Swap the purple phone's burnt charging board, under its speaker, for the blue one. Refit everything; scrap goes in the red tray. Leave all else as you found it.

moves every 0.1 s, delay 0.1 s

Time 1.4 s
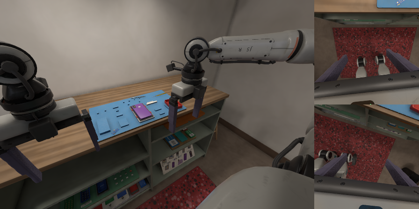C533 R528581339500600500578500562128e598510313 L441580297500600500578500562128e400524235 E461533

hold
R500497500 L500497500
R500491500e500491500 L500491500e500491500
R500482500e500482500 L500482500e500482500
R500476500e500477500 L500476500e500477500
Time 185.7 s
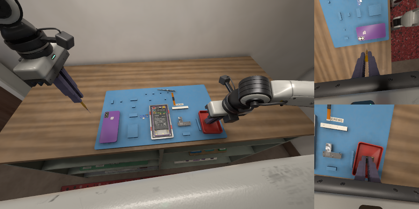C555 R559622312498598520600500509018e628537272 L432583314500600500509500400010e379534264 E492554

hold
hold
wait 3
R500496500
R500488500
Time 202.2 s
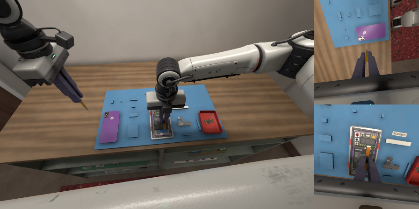C555 R508620312500600500600500509009e581537308 L432583314500600500509500400010e379534264 E492554

hold
hold
R500501500500500500510
R500501500500500500506
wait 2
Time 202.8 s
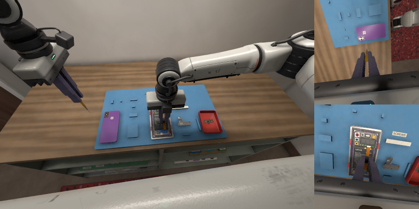C554 R508620312500600500600500509019e581538308 L432583314500600500509500400010e379534264 E492554

hold
hold
hold
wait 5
R500498501
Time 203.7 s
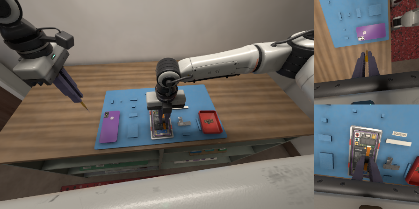C555 R508620312500600500600500509015e581538308 L432583314500600500509500400010e379534264 E492554

R500494501
R500493500
R500496499
hold
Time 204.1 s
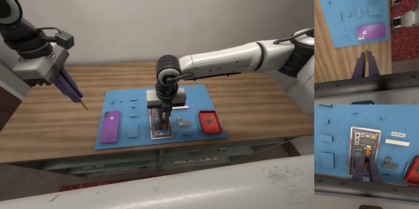C554 R508618312500600500600500509015e582536308 L432583314500600500509500400010e379534264 E492554

hold
R500500500500500500485
hold
hold
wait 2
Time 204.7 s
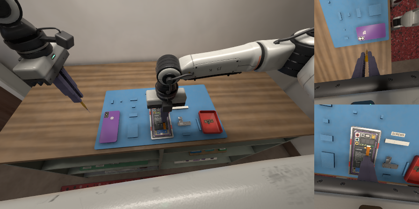C555 R508618312500600500600500509000e582536308 L432583314500600500509500400010e379534264 E492554

R500501500
hold
R500503500
R500504500
R500506500
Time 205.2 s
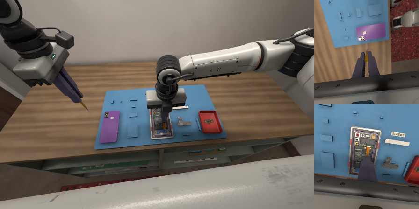C555 R508618312500600500600500509000e582537308 L432583314500600500509500400010e379534264 E492554

R500507500
R500509500
R500511500
R500511500
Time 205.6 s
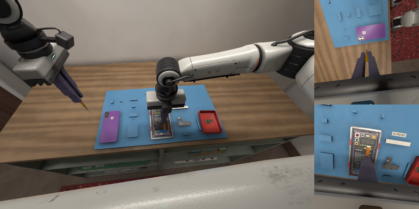C554 R508620313500600501600500509000e581538309 L432583314500600500509500400010e379535264 E492554

hold
hold
R500503500499500500540
R501494500500500500540
R507482500504500501540
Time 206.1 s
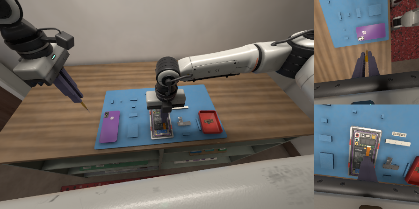C555 R508619312501600500600499509000e581537308 L432583314500600500509500400010e379534264 E492554

R514475500509500501540
R521483501513500501540
R526494502516500501540
R527499502517500501527
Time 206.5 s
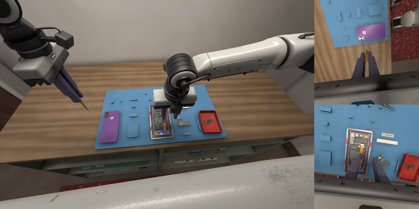C554 R515612313499599515600500509049e588532306 L432583314500600500509500400010e379534264 E492554

R527499501517500501500
R526499501516500501500
R523499501514500501500
R518499501511500501500
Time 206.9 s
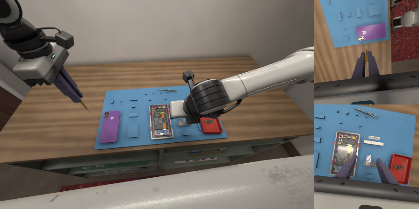C554 R527611313497592540600500509065e600532301 L432583314500600500509500400010e379534264 E492554

R511499500507500501500e508499494
R505500500503500500500e502499498
hold
hold
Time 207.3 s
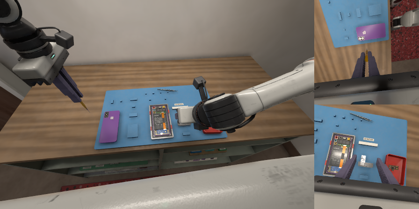C554 R531611313496588548600500509065e605533298 L432582314500600500509500400010e379534264 E492554

hold
R501506497
R501513495
R501518494
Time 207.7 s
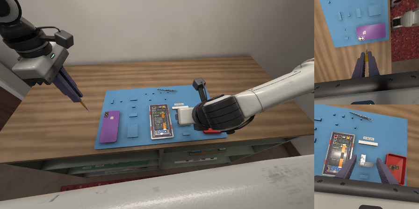C555 R531612312496588548600500509065e604533298 L432582314500600500509500400010e379534264 E492554

R501519494
R501517496500499500500
R500512498
R500506499
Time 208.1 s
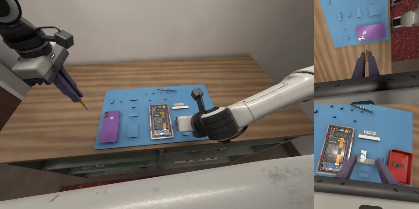C555 R531620310496588548600500510065e603539298 L432582314500600500509500400010e379534264 E492554

R500502500
hold
hold
R500500500500500500489
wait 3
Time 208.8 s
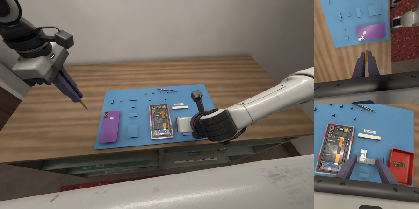C555 R531621310495588548600500510065e603540298 L432582314500600500509500400010e379534264 E492554

hold
hold
hold
R500500500500500500493
R500500500500500500504
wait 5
R500499500
R500491500
R496483499
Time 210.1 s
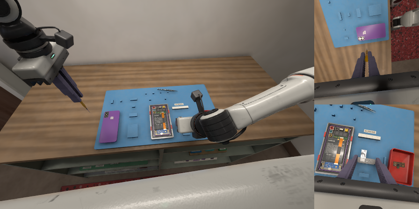C555 R531621310495588548600500510059e603540298 L432582314500600500509500400010e379534264 E492554

R480480493
R463481488500501500500
R453484485
R452487484
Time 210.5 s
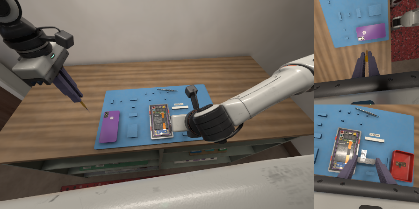C554 R523613308496588548600500509059e593537304 L432582314500600500509500400010e379534264 E492554

R463491487
R477495492
R489498497
hold
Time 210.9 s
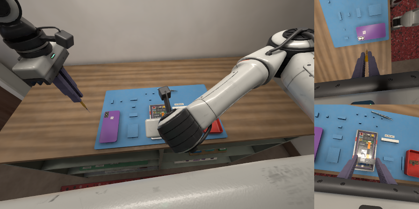C554 R507609302496588548600500509059e572538310 L432582314500600500509500400010e379534264 E492554

R500500500
hold
hold
R500505498
R500511496
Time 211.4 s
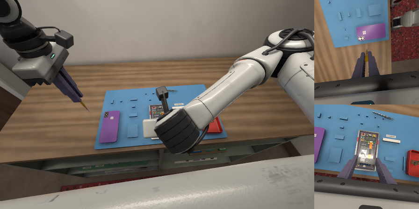C555 R506608302496588548600500509059e571538310 L432582314500600500509500400010e379534264 E492554

R500516494
R500518493
R500515496
R500511498
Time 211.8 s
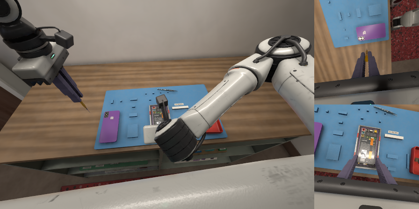C555 R506615300496588548600500509059e569542310 L432582314500600500509500400010e379534264 E492554

R500506500
hold
R501500500
hold
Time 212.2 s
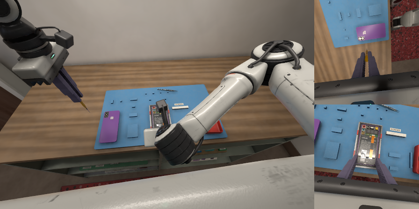C555 R506618299496588548600500509059e569544310 L432582314500600500509500400010e379534264 E492554

hold
hold
R499500500
R499501500
R499502500501500499500
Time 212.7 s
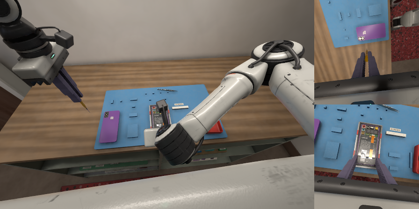C555 R506618299496588548600500509059e569544310 L432582314500600500509500400010e379534264 E492554

R500502500
R500502500500500500500
hold
hold
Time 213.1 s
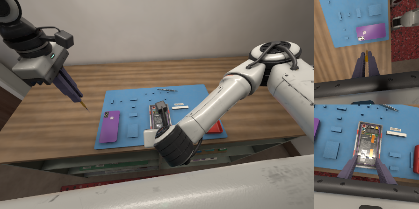C554 R506619299496588548600500509059e568544310 L432582314500600500509500400010e379534264 E492554

hold
hold
R500501500500500500509
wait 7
R500500500
hold
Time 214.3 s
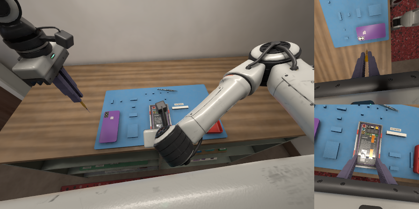C555 R506618299496588548600499509060e568544310 L432582314500600500509500400010e379534264 E492554

R500499500
hold
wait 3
R500499500500500500510
R500499500500500500505
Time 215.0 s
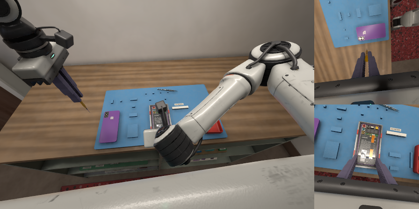C555 R506618299496588548600499509060e568544310 L432582314500600500509500400010e379534264 E492554

hold
hold
hold
hold
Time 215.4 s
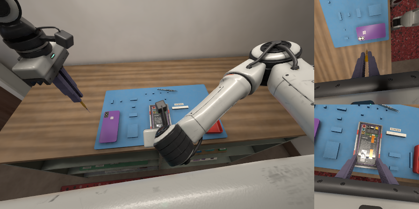C555 R506618299496588548600499509065e568544310 L432582314500600500509500400010e379534264 E492554

hold
hold
R500497500
R500494500
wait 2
R500500500
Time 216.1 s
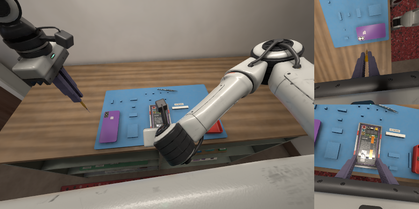C555 R506617299496588548600499509065e568543310 L432582314500600500509500400010e379534264 E492554

hold
R500500500500500500460
R500500500500500500460
R500500500500500500460
R500500500500500500460
R500500500500500500461
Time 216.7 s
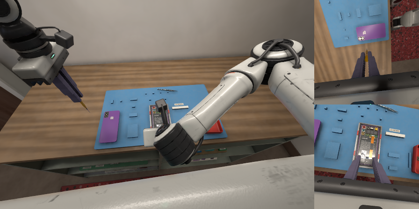C555 R506617299496588548600499509028e568543310 L432582314500600500509500400010e379534264 E492554

hold
hold
hold
hold
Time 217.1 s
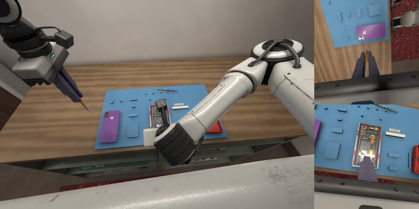C555 R506617299496588548600499509000e568543310 L432582314500600500509500400010e379534264 E492554

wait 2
R500500503
R499499506
R499499507
R500500506
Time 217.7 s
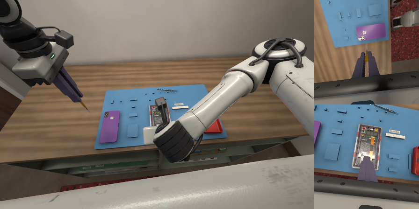C555 R506616301496588548600499509000e569543310 L432582314500600500509500400010e379534264 E492554

R500502503
R500503501
R500504500
R500503500
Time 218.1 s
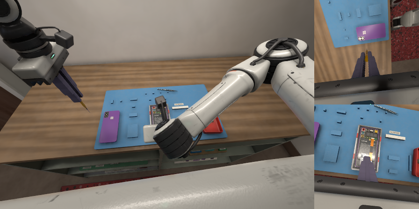C555 R506617302496588548600499509000e570543310 L432582314500600500509500400010e379534264 E492554

R500502500
R500503499
R500505499
R500508499
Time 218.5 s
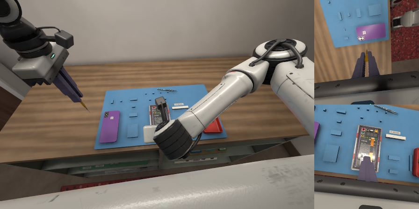C554 R506618302496587549600499509000e569543310 L432582314500600500509500400010e379534264 E492554

R500511498
R500513498
R500513498
hold
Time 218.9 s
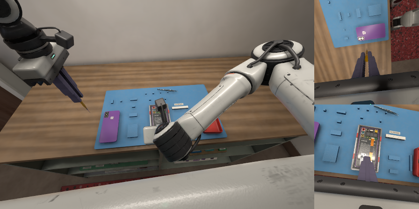C554 R505618303496587550600499509000e569544311 L432582314500600500509500400010e379534265 E492554

hold
R500504498497500500520
R500495499497500501500
R497488501496498506500
R493484504495497512500
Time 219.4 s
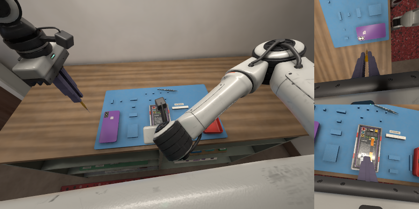C555 R506617302496588548600500509000e570543310 L432583314500600500509500400010e379534264 E492554

R492489505494496516500
R491494507494496517500
R490497507493496517500
R490497506493496517500
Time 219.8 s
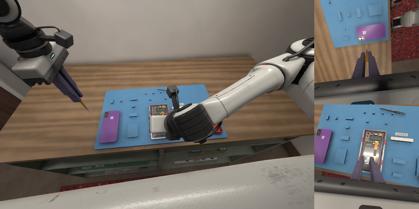C555 R502612304475588540597522513020e587541306 L432582314500600500509500400010e379534264 E492554

R491497506493496517500
R491496506492495517500
R492496505492495517500e531499478
R492495505492495517500 L501500500
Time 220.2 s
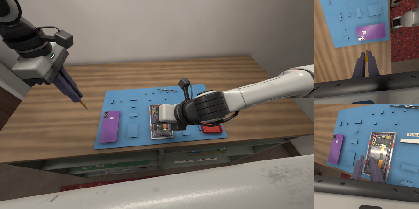C555 R498611307451583528587547515020e605543297 L432582314500600500509500400010e379534264 E492554

R491495505491495516500 L508501498500495500500
R491495505491495516500 L517503495500489500500
R493495505492495515500 L528504491500482500500e508498511
R494495505492496513500 L537505487500477500500e513498516
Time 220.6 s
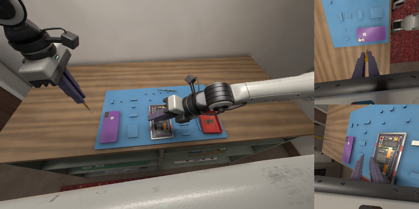C555 R495609309430571513572568513020e613542290 L435583313500600500517500401010e380535266 E492554

R494495505493496512500e502509496 L542505486500474500500e517499519
R493495506493495513500e504527491 L545506486500472499500
R491496504492495513500e501537490 L547506485499470499500
R479500504493496512500 L550507483499467499500
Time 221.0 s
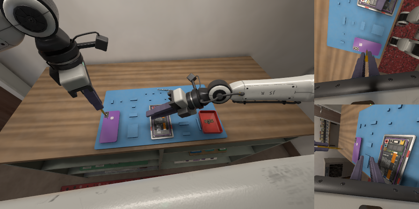C555 R492607312416555500554584508020e615550287 L456586306500600500557500418010e391534277 E492554

R465506503494496510500 L554507483500465499500
R454513503497498506500 L555508483500465500500
R452517502 L555508485500467499500
R462514500 L553511493500476499500
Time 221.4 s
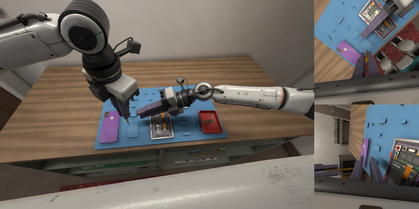C555 R478610314411544492544590504020e606561291 L476589299499600500587501451010e404534286 E492554

R476509500 L549513502500486499500
R489504501 L537511505500494499500
L522508505500498499500
L509504504
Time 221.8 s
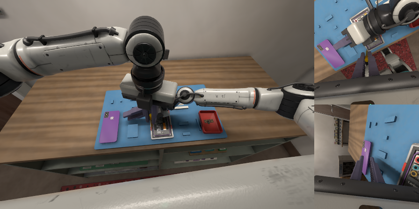C555 R466614314410544492544590504020e595564296 L497593298499600500597501474010e423536293 E492554

hold
hold
hold
L500500500500497500500
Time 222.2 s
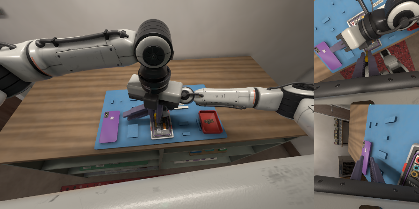C555 R466614314410544493544590504020e595564296 L499594299500600500597500474010e425536294 E492554

L500500500500482500500e499496500
L499500500500465500500
L499500500500457500500
L499501499500456500500
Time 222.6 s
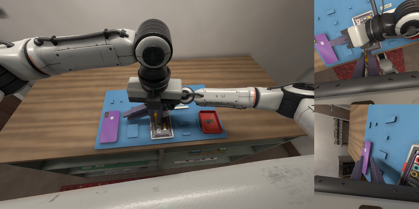C555 R466614314410544493544590504020e595564296 L499594299500600500600500501010e424535294 E492554

L499501499500456500500
L500501500500455500500
L500500500500455500500
L500500499500459500500e499498500
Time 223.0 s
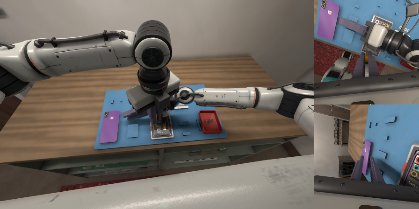C555 R466614314411544493544590504020e595564296 L499595299500600500577500564010e424536294 E492554

L500500499500475500500
L500500500500491500500
hold
hold
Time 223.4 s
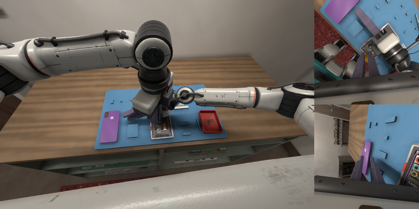C555 R466614314411544493544590504020e595564296 L499595299500600500547500589010e424535294 E492554

hold
L499502500
L499504499
L500504499
L500504500
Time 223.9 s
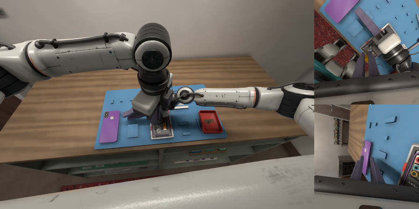C555 R466614314411544493544590504020e596564296 L499596299500600500547500588010e424536293 E492554

hold
hold
hold
L500502501500525500500
L500502501500550500500
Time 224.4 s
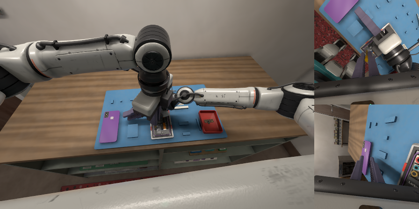C554 R466614314411544493544590504020e595564296 L499596299500600500547500588010e424536294 E492554

L500502501500559500500
L500501501500559500500e500497500
L500501501500559500500
L501502501500560500500
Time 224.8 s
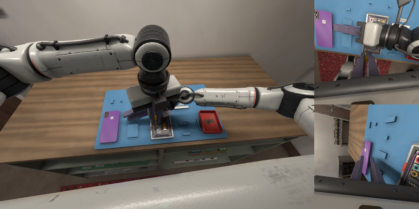C555 R466614314411544493544590504020e595564296 L499596299500600500596500527010e424536293 E492554

L501501501500560500500
L501501501500559500500
L501501501500559500500
L501501500500559500500e501498500
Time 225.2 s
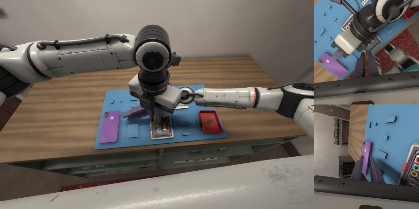C555 R466614314411544493544590504020e595564296 L499597300500600500574500433010e424537294 E492554

L501501500500559500500
L501501499500560500500
L501501499500560500500
L501501499500559500500
